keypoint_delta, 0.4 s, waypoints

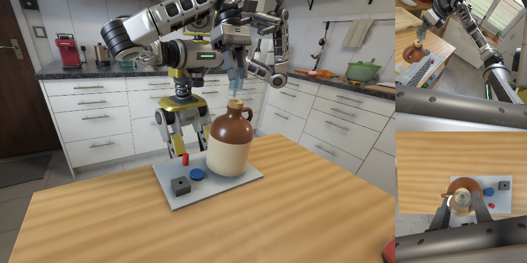R 116 83 505, 27 91 -33, -77 0 -63, 39. L 213 -50 828, -74 27 -62, -67 -24 70, 110. Camera 397, 3 47 88, 100 -6 0

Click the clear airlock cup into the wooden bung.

R506507495493499493509499506 L500500500500500500499500500
